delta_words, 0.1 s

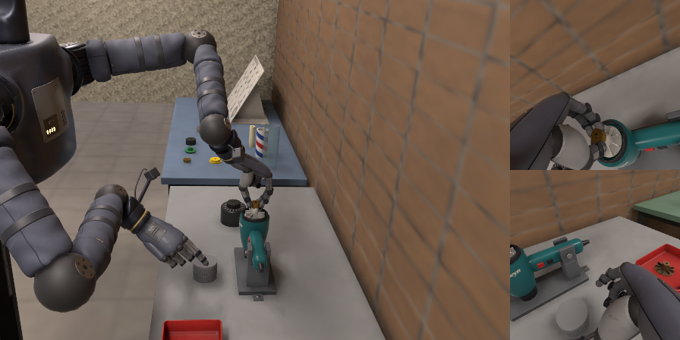R -116 648 1015, 45 77 46, 71 0 -70, 57, tips 15 -3 125, 15 96 125, 6 43 75, -10 40 66, -22 39 59. L 30 565 1130, 0 100 1, -92 0 -39, 11, tips 15 -34 123, 24 -62 125, 6 -60 124, -10 -41 57, -21 -40 52. Camera 735, 2 39 92, 100 -5 0

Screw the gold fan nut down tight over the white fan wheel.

R down 1 tipaway 0t500500500i500500500m500500499r500500499l500500500 L right 2 up 1 near 1 cw 28 close 11t503472487i497515494m499512494r500499499l500500500
